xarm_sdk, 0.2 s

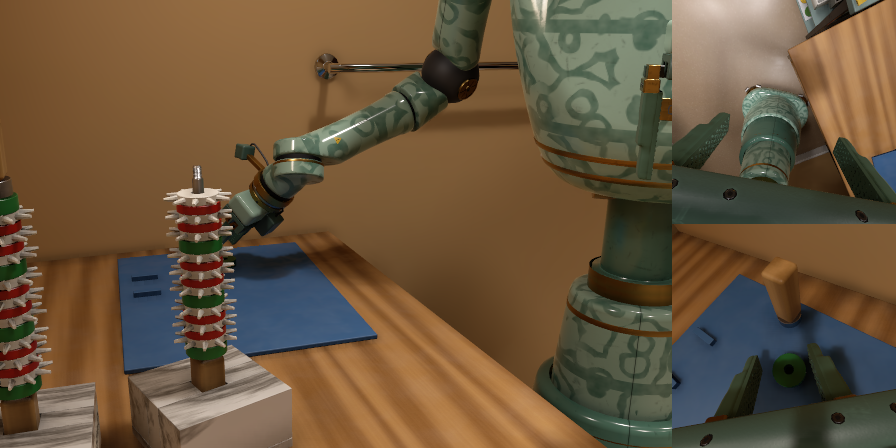R 1 -637 51, -13 -69 -71, -98 18 1, 49. L 349 4 282, 0 0 -100, -1 -100 0, 110. Base. Camera 977 -145 393, -92 -28 -28, -29 96 1
right.set_servo_cartesian([0.6, -636.6, 50.9, 179.5, -44.8, -99.9])
right.set_gripper_position(379)
left.set_servo_cartesian([348.8, 4.1, 282.0, -179.9, 0.0, -0.5])
left.set_gripper_position(850)
base.move(0.0, 0.0, 0.0)

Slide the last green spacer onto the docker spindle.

right.set_servo_cartesian([0.6, -635.8, 34.1, 180.0, -44.6, -100.7])
left.set_servo_cartesian([348.8, 4.2, 282.0, -179.9, 0.0, -0.5])
base.move(-0.1, 0.0, 0.0)
